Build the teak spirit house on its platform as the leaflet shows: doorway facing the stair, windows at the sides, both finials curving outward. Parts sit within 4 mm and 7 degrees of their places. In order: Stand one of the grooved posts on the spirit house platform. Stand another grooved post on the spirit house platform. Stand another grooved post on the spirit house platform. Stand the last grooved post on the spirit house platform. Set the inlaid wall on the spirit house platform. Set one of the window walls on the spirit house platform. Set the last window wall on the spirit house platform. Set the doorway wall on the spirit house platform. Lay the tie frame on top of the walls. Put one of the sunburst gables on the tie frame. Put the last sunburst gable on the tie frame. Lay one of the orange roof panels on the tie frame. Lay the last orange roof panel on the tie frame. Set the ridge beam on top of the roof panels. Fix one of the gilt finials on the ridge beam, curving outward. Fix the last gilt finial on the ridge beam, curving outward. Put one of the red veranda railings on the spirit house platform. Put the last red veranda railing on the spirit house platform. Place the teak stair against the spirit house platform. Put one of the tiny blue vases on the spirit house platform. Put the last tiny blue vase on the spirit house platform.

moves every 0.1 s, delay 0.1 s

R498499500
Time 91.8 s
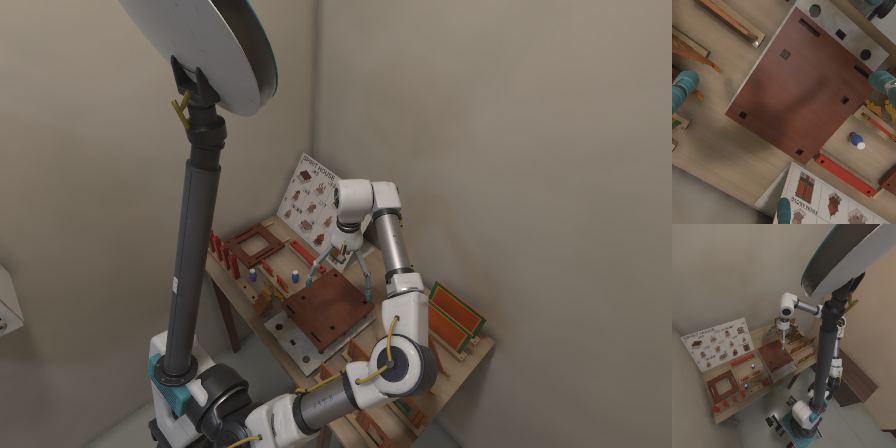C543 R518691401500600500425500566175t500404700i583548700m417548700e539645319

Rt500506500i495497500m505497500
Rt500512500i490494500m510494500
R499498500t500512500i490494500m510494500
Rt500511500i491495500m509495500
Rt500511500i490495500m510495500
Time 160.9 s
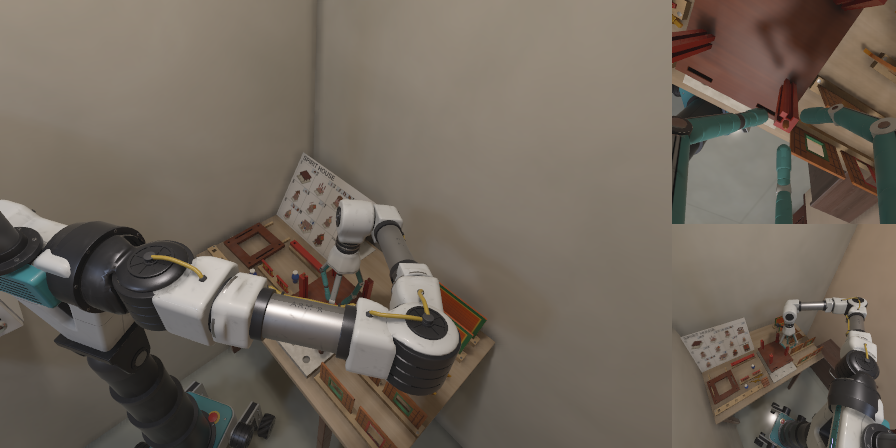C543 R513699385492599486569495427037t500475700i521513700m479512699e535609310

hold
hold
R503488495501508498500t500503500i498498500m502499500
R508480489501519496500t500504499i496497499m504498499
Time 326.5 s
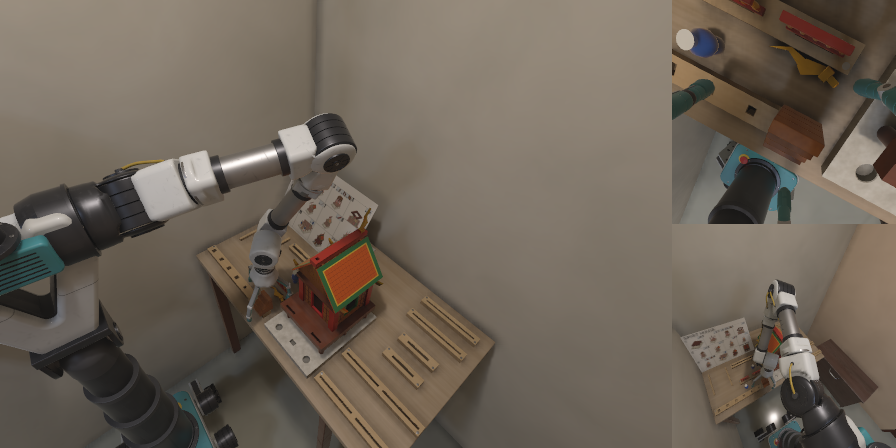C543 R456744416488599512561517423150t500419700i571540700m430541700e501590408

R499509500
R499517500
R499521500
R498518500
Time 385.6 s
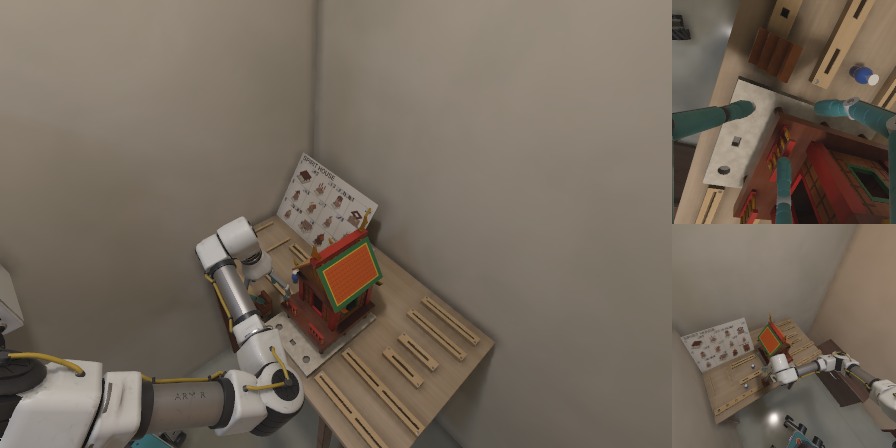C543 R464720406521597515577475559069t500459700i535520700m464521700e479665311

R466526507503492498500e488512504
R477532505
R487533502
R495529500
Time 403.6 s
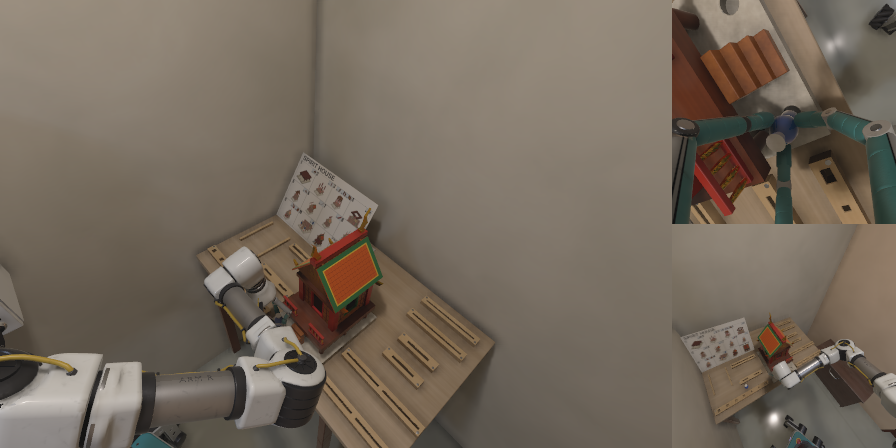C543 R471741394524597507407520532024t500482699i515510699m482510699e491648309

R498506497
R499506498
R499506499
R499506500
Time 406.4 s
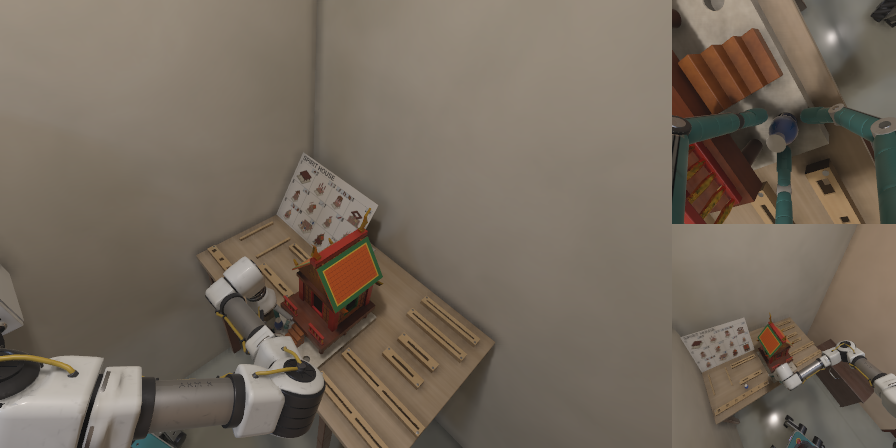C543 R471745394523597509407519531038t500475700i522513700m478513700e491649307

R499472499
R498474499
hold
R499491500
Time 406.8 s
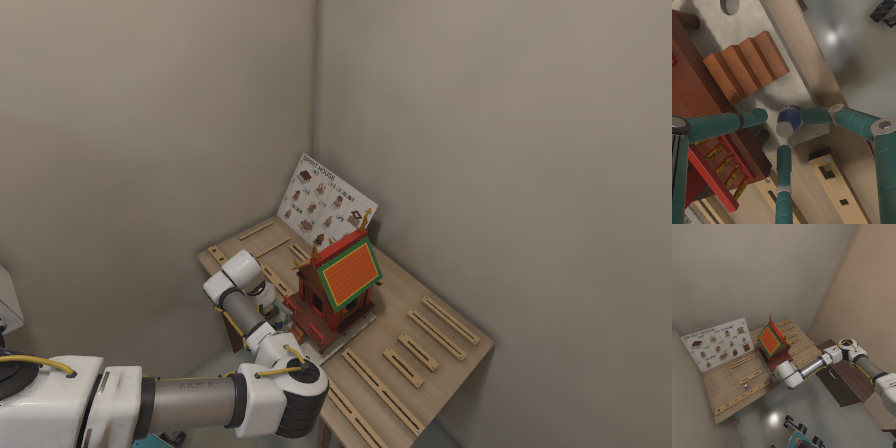C543 R471737394523597510407519531038t500475700i522513700m478513700e492646306

hold
hold
hold
R489492503500502502500t500498500i502501500m499500500
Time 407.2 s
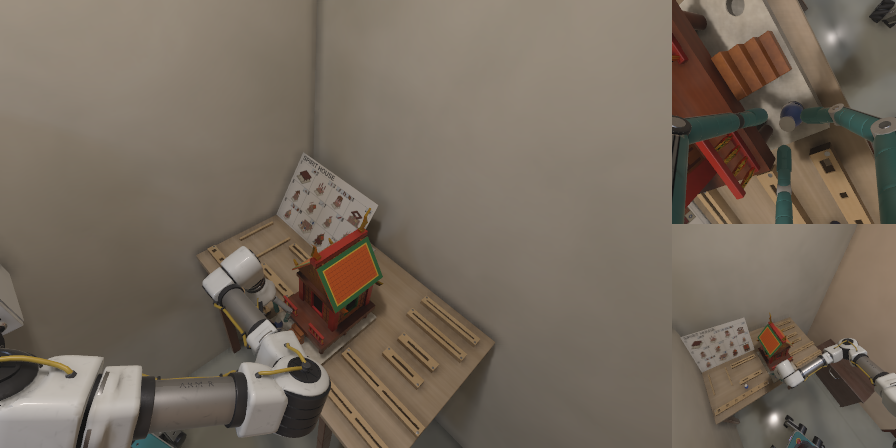C543 R471736394523597510407519531038t500475700i522513700m478513700e492646306

R479485508500504504500t500497500i503501500m498501500
R463482516500506508500
R452485523500508511500m498501500
R450488534500510514500
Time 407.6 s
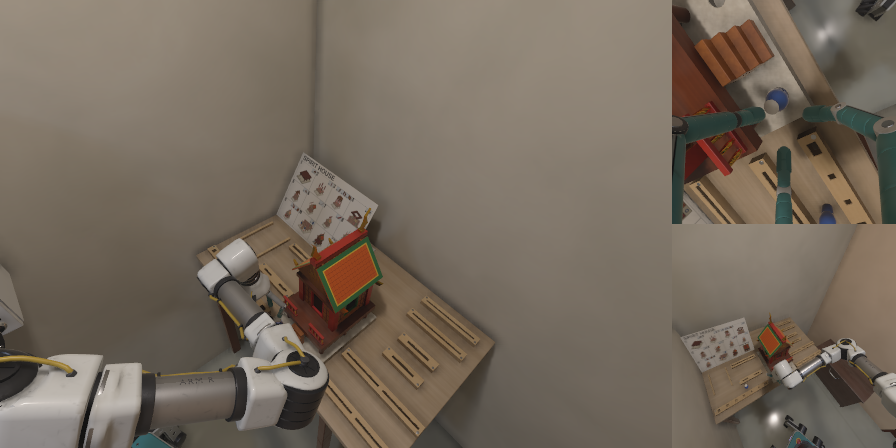C543 R459731400514599509408510538044t500472700i525514700m476514700e491647312

R456490544499513516500
R471492554498514518500
R483494562497514519500e477499543
R489496566497513518500e473497547
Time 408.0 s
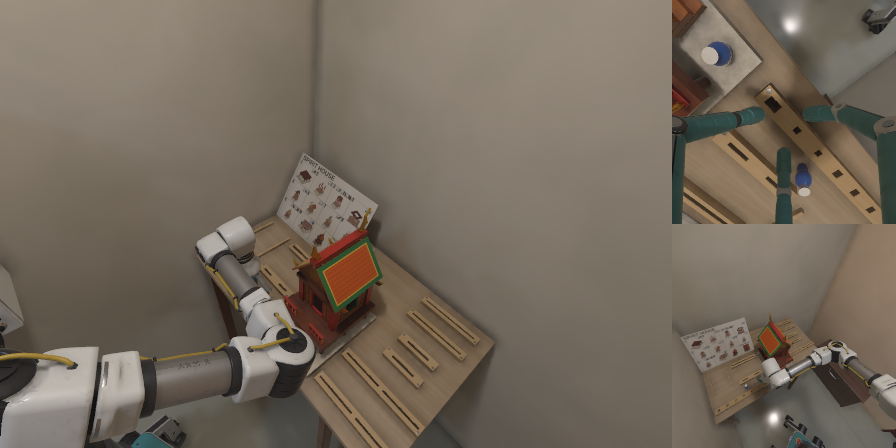C543 R449729418495600506415493552044t500472700i525514700m475514700e484649325

R488498566497512516500
R483503564497511515500
R481508559498510513500
R485516542499507509500
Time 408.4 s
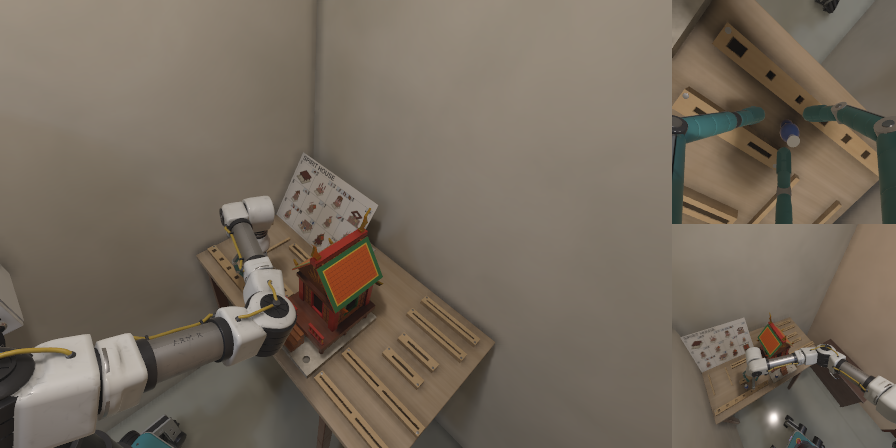C543 R445730437480598504423482562044t500472700i525514700m475514700e471648344

R491521523
R497518508500502501500
hold
hold
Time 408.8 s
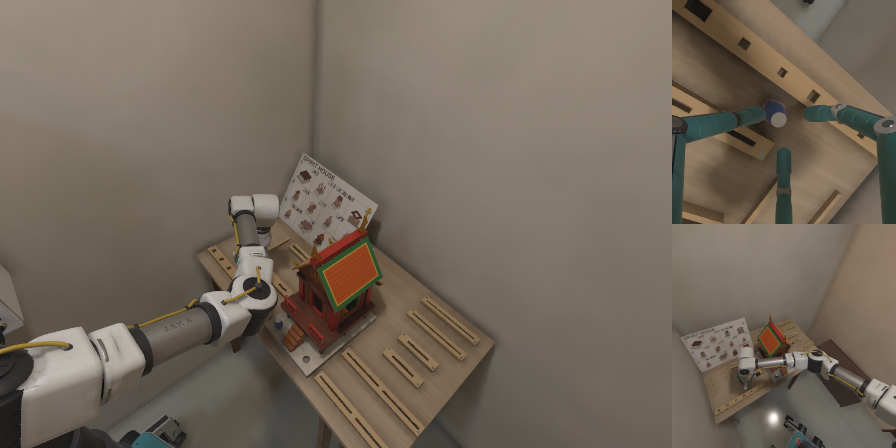C543 R443736443476597504427479565044t500472700i525514700m475514700e464650349

hold
hold
hold
R499506498
R498513498
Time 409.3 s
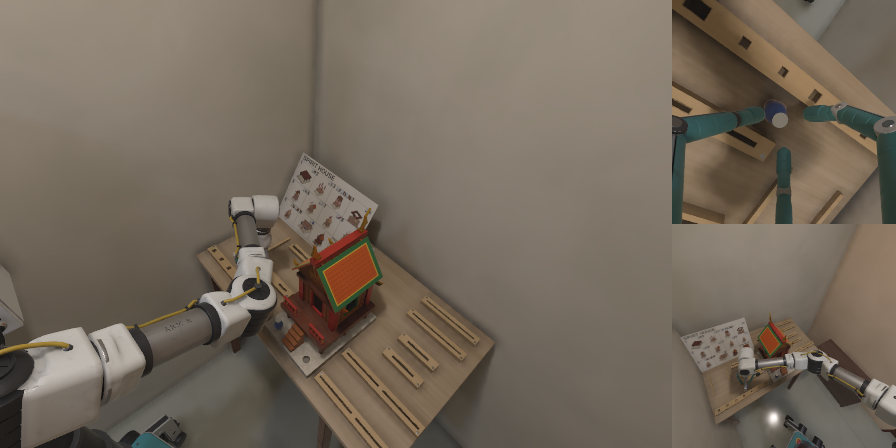C543 R443737443476597504427479565044t500472700i525514700m475514700e464650349

R498520498
R498522499
R498522499
R498519499
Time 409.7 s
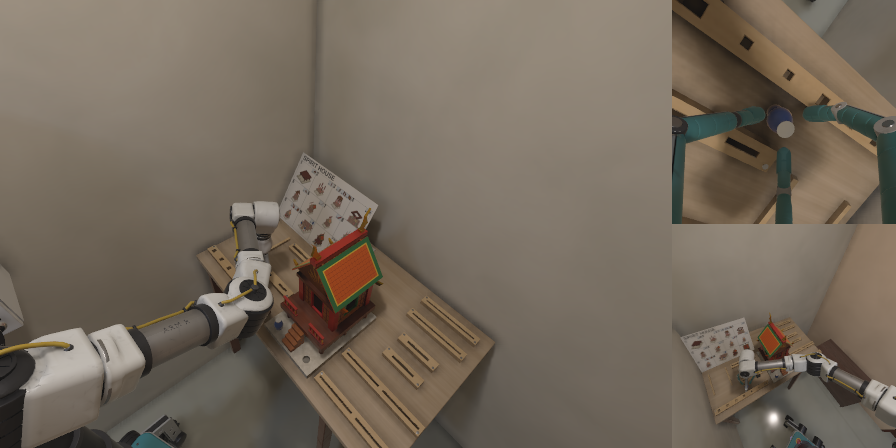C543 R443744443476597504427479565044t500472700i525514700m475514700e461653350

R499512499
R499505500
hold
hold
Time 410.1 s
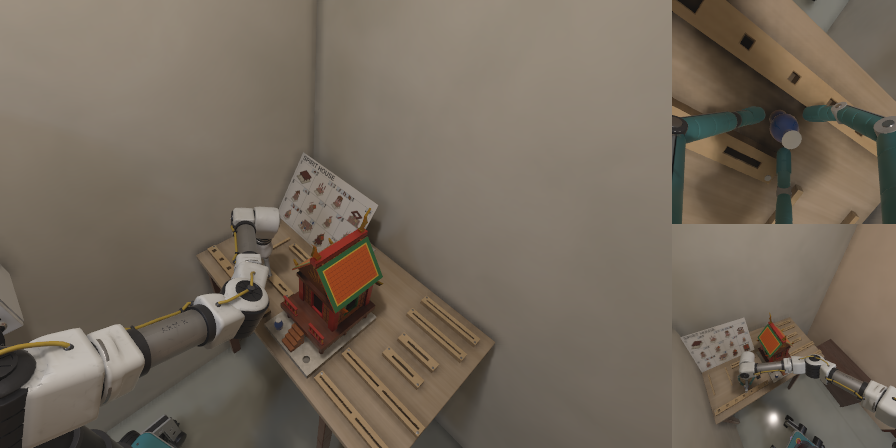C543 R443748443476597504427479565044t500472700i525514700m475514700e460654350

hold
Rt500505500i495498500m505497500
hold
Rt500505500i495498500
Rt500505500i496497500m505498500
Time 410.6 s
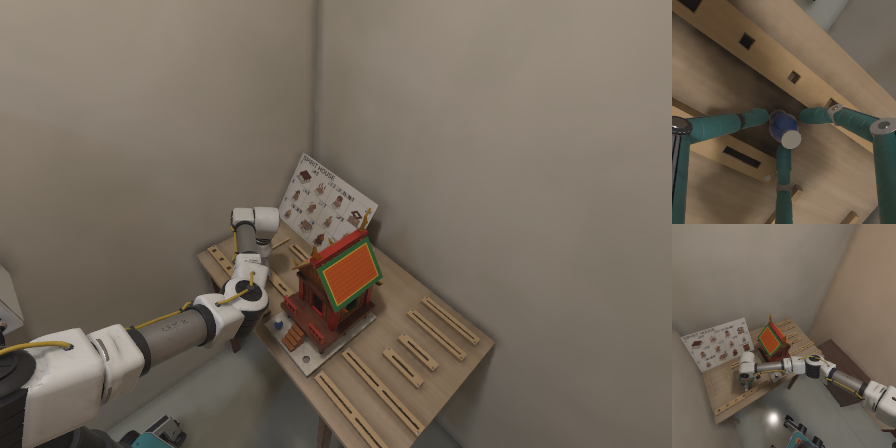C543 R443748443476597504427479565033t500477700i520512700m480511700e460654350

Rt500505500i496497500m504498500
Rt500505500i496497500m504497500
Rt500505500i495497500m504497500
Rt500503499i496498499m504497499
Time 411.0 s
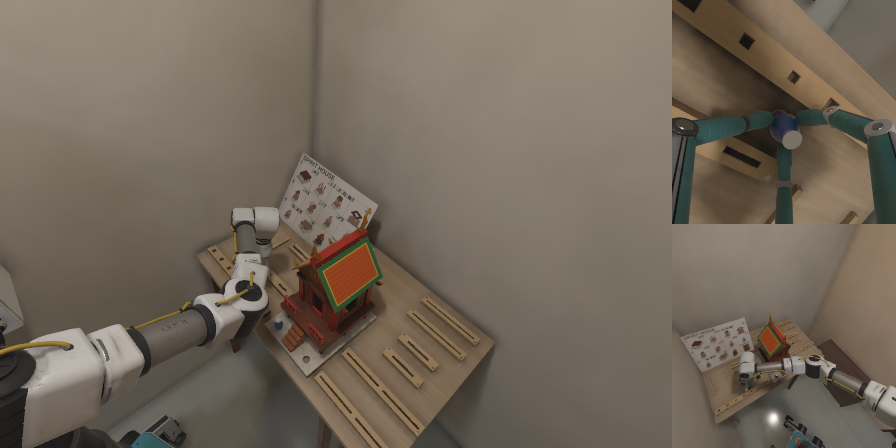C543 R443748443476597504427479565026t500481700i517510700m483510700e460654350

Rt500507497i491495496m509495496
Rt500508496i489494495m511494495
R499494498t500508497m511494496
R499485498i490494497
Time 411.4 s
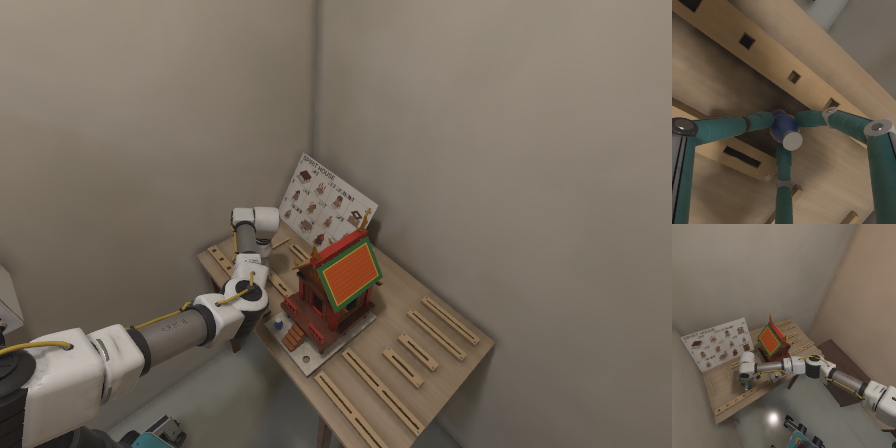C543 R443747443476597504427479565024t500482699i516510699m484509699e460654350

R500476489500505499500e521493487
R503469474499512498500
R507467456498520497500
R509469442497527497500
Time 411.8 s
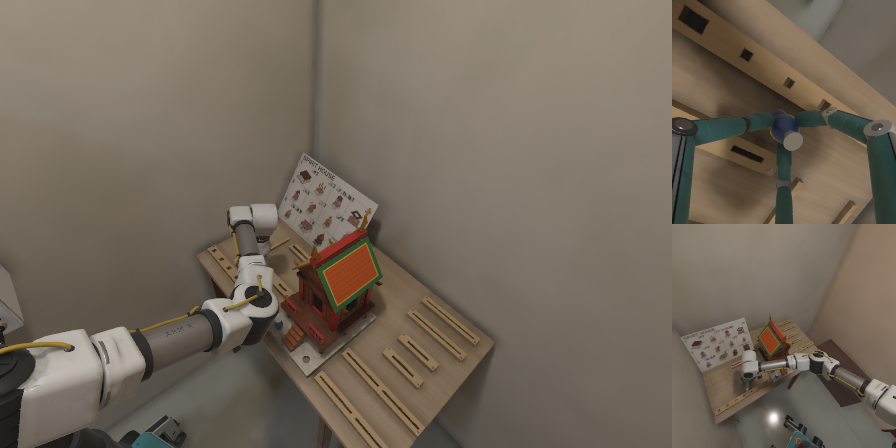C543 R444739436479598506434481573024t500482699i516510699m484510699e470653342

R510473435497531497500
R510476432498533498500
R513479431498534498500
R517481432498535498500
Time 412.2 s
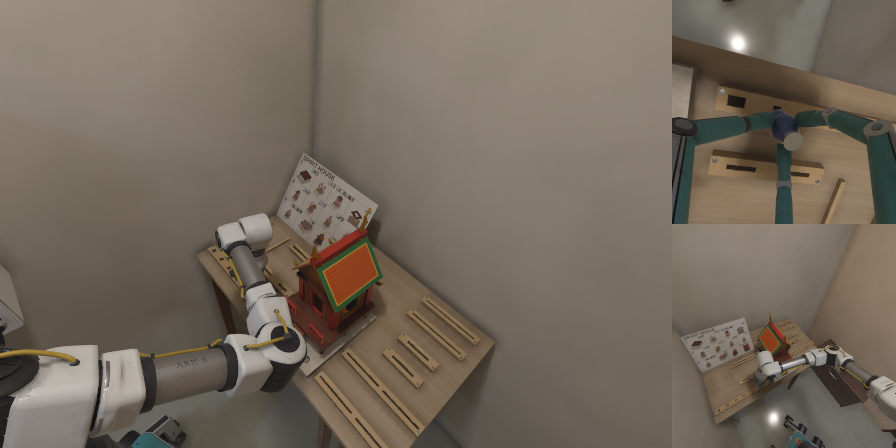C543 R448731415485598511464485592024t500482699i516510699m484510699e484653319

R524484434498536498500
R531486438499537498500
R538489442500537499500e524481433
R545491448501538499500t500507499i490493497m511495497e521477435
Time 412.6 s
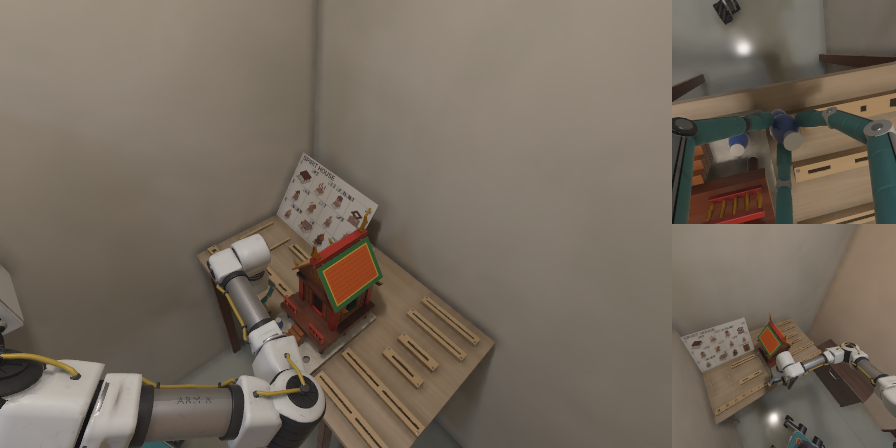C543 R458726394493599515505486599024t500482699i516510699m484510699e492650296

R551494453502537500500e518472438
R555496459503536500500
R559499462503535500500
R560503465504535501500
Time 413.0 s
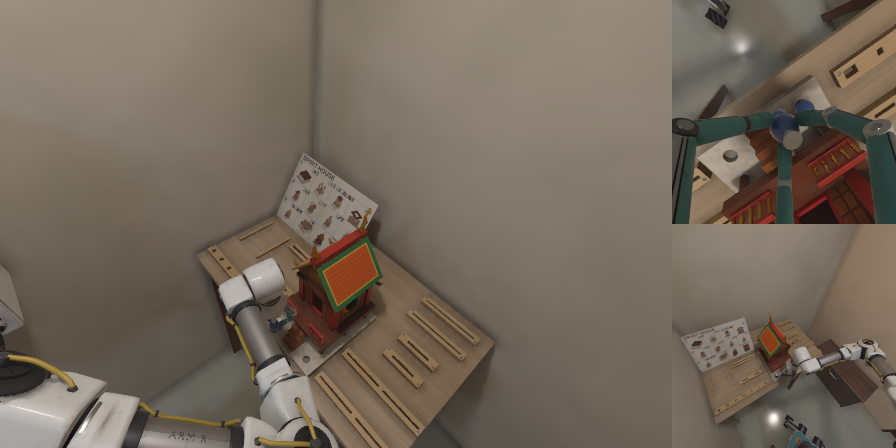C543 R476725379500598519545483588024t500482699i516509700m484510699e497641277

R556513468504532501500
R548526473504527501500
R535535480503519500500
R519538488502511500500
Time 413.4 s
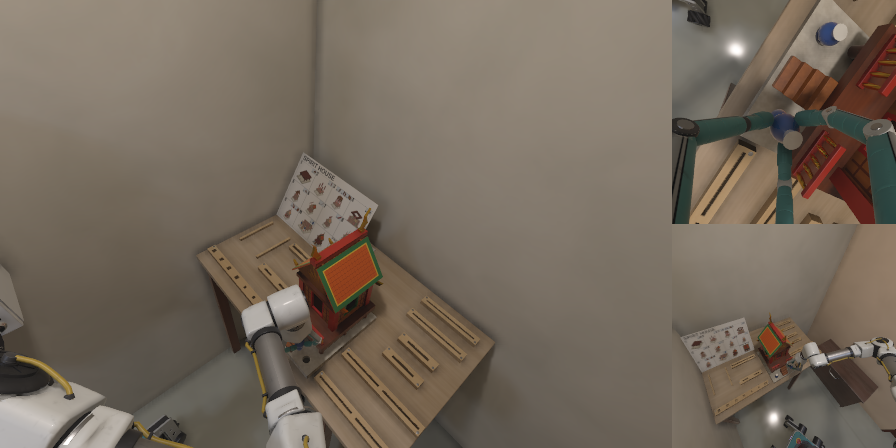C543 R493732369505597523571480567024t500482699i516509700m484510699e497636265

R507530495
R500517498
hold
R498501499
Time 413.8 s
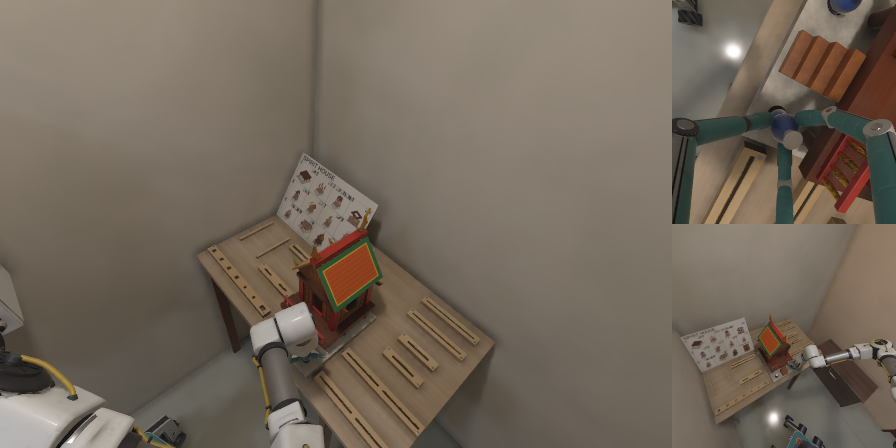C543 R495740368506597523574480564024t500482699i516509700m484510699e496638265

hold
hold
hold
R499501500500500498500
R498503500500500497500
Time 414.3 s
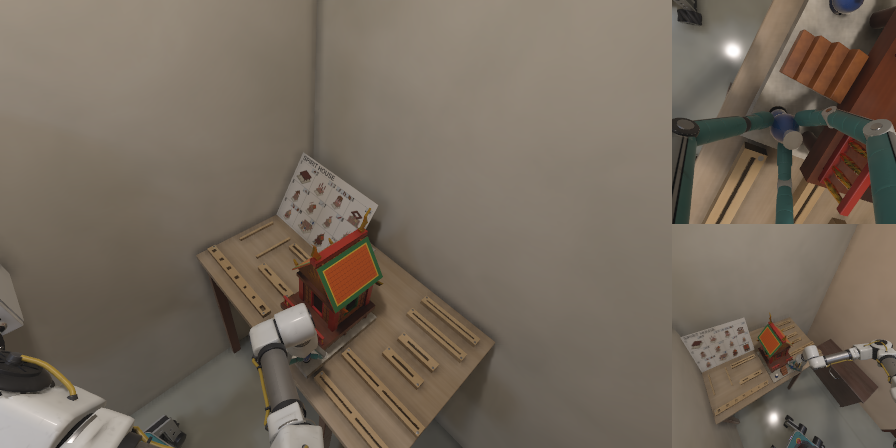C543 R495741368508597523574479564024t500482699i516509700m484510699e496639265

R498505500500500497500
R498505500
R498505499i489494496m510494497
R499505499500500499500
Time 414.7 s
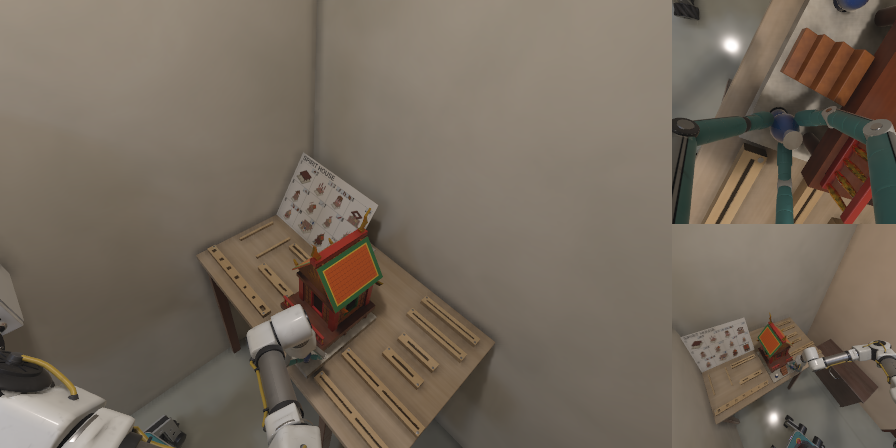C543 R495743368509597523573478564024t500482699i516509699m484510699e495640266

R499506499
R499506500
R498506500
R499505500
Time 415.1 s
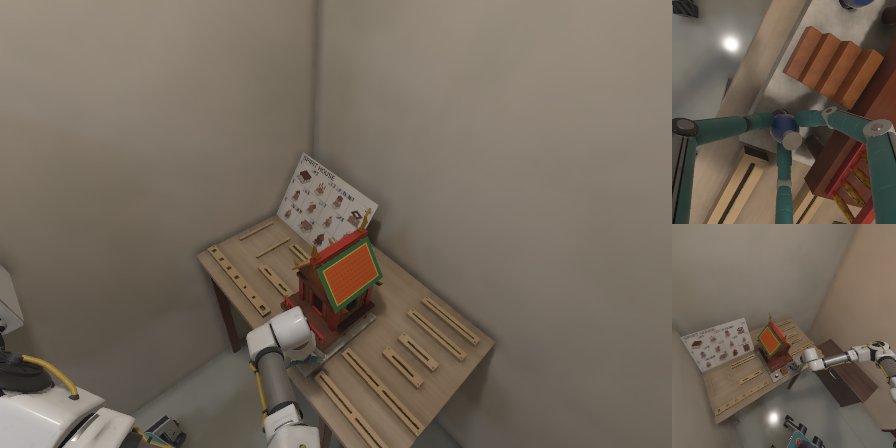C543 R495745368510597523573477564024t500482699i516509699m484510700e495642266

hold
R499501499
R499498499
hold
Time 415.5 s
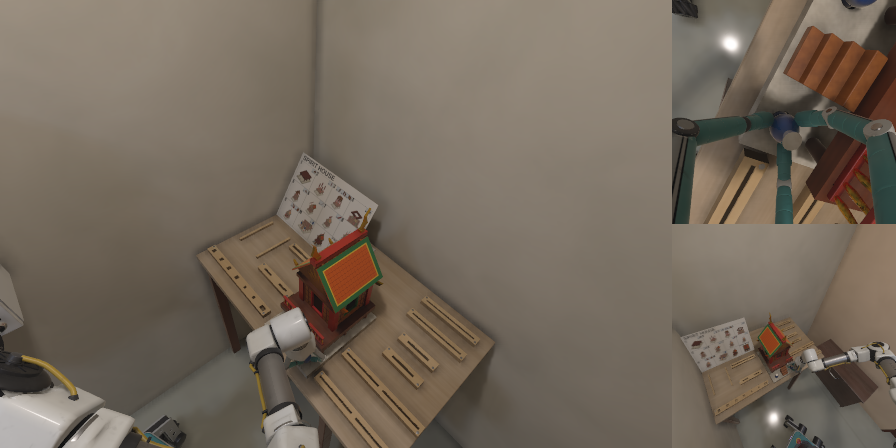C543 R495746368510597523573477564024t500482699i516509699m484510699e495642266

hold
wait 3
Rt500504499i495497498m505497498
Rt500501500i500500501m500500501
Rt500499500i501500500m499501500
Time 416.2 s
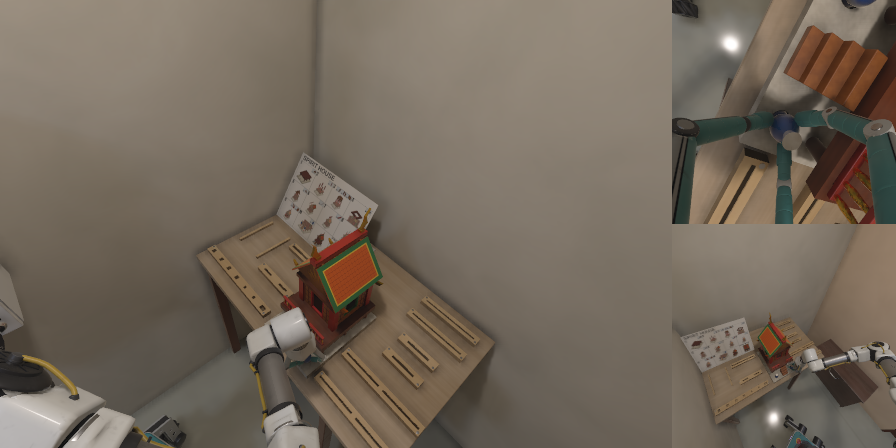C543 R495745368510597523573477564025t500482699i516509699m484510700e495642266

Rt500498500i501501500m499501500
Rt500497500i501501499m498501499
Rt500497500i502501500m498501500
Rt500495500i504502500m496502500
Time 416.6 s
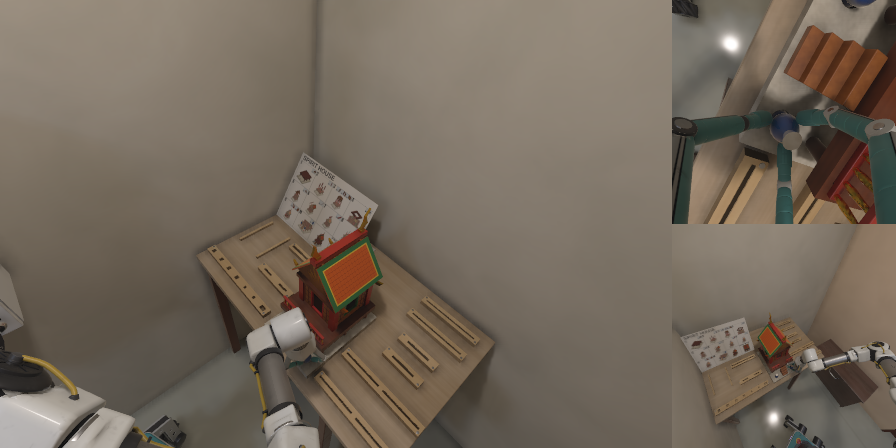C543 R495745368510597523573477564029t500479700i518511699m482511700e495642266

hold
hold
hold
R498493499
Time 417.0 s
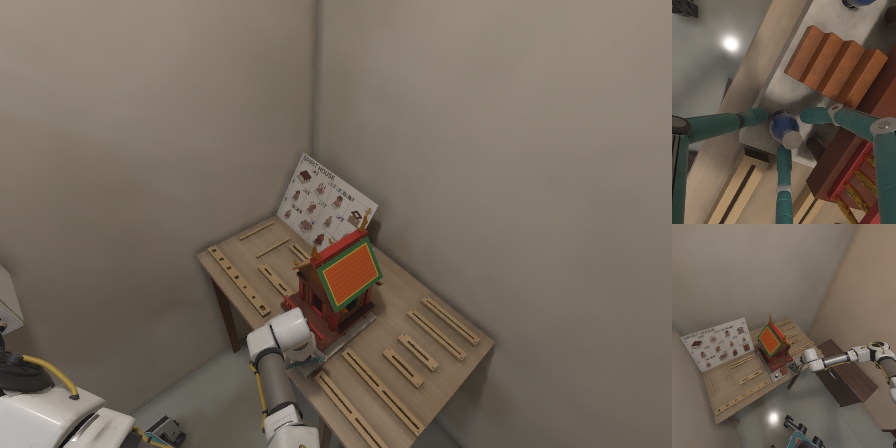C543 R495745368510597523573477564038t500475700i521513700m478513700e495642266

R498483498
R496472495
R493464491
R488460486
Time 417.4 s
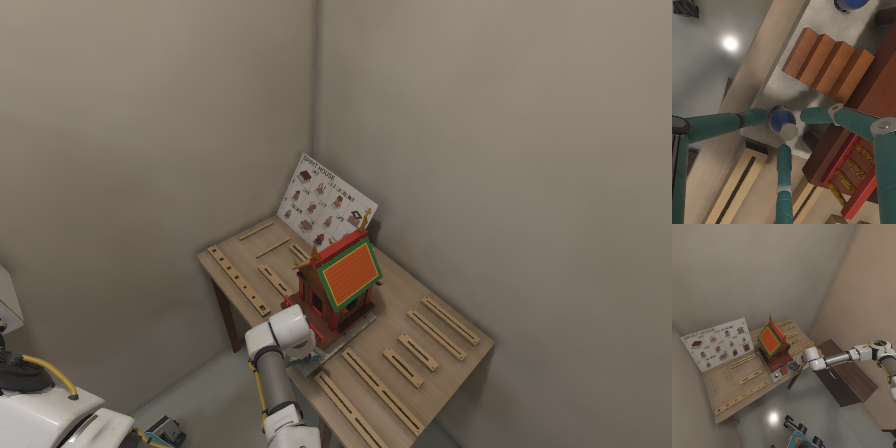C543 R494737366510597523573477564038t500475700i522513700m478513700e496638264

R484459481
R481459477
R479460475
R480463476
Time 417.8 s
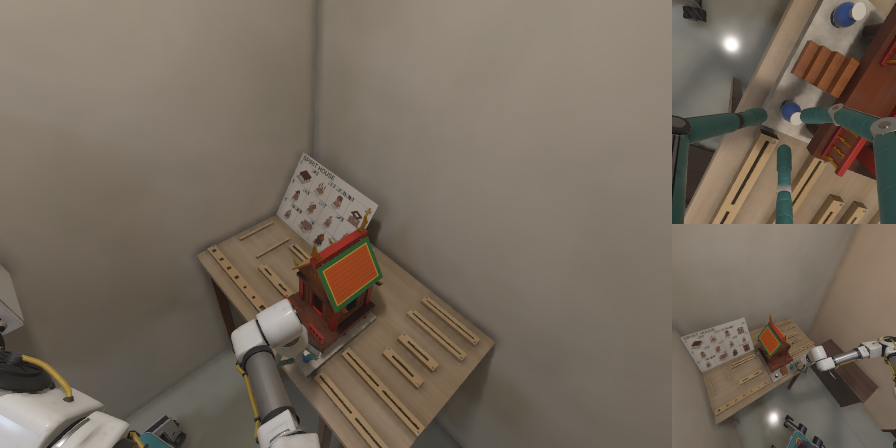C543 R489725360510597523573477564038t500475700i522513700m478513700e497627258

R482469480
R487478486
R492488492
hold
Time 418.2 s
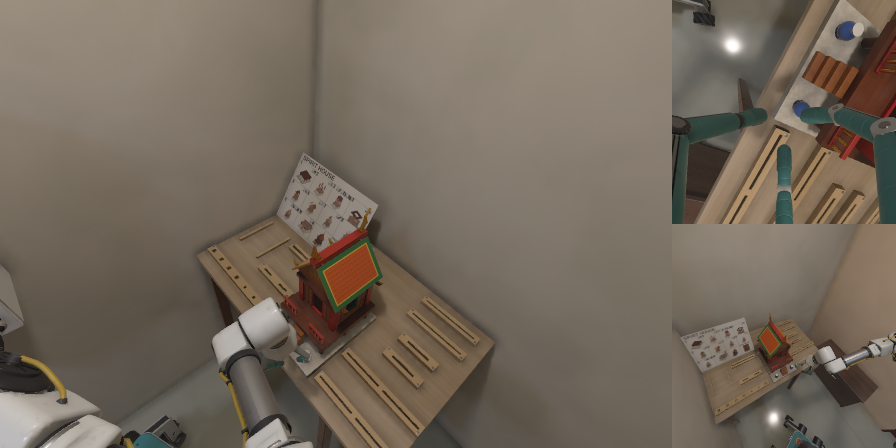C543 R484717355510597523573477564038t500475700i522513700m478513700e497619253

hold
hold
hold
hold
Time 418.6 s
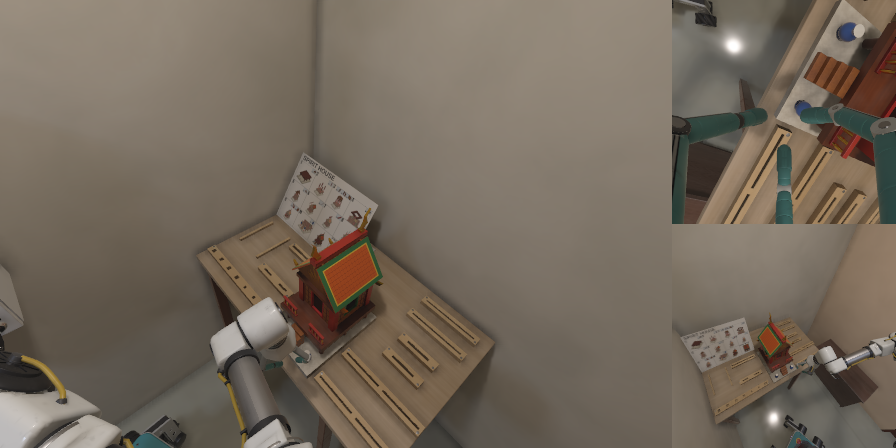C543 R484717354510597523573477564038t500475700i522513700m478513700e497619253

hold
hold
hold
hold
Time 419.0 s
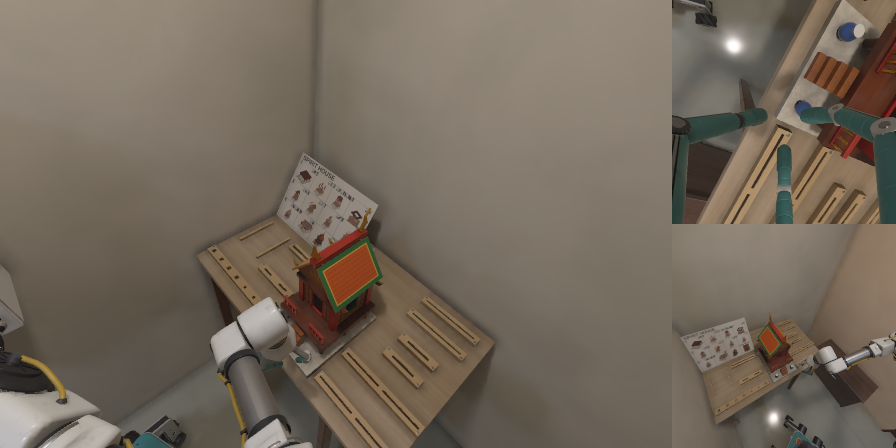C543 R484717354510597523573477564038t500475700i522513700m478513700e497619253

done
